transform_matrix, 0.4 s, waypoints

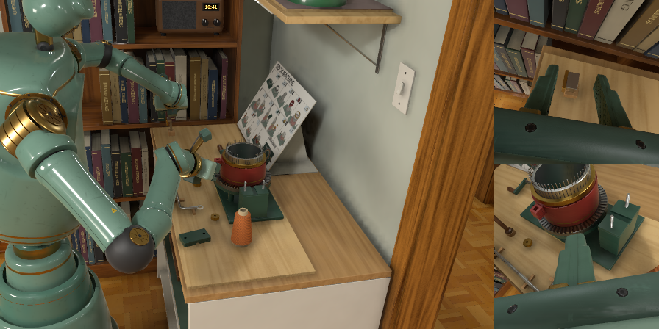R 487 -41 187, 59 63 -50, 73 -69 0, 0. L 408 533 121, -1 79 -61, 100 4 4, 42. Base. Camera 282 -1269 882, 20 85 -48, 98 -20 6
right matrix: 0.346 0.727 0.593 0.487 0.361 -0.686 0.631 -0.041 0.866 -0.004 -0.500 0.187; gripper: 0.000
left matrix: -0.060 0.998 -0.009 0.408 0.611 0.044 0.791 0.533 0.790 0.042 -0.612 0.121; gripper: 0.042
base: 0.000 0.000 0.000

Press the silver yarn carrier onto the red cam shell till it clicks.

left matrix: -0.064 0.998 -0.021 0.408 0.662 0.058 0.747 0.537 0.747 0.034 -0.664 0.109
base: 0.000 0.000 -0.001
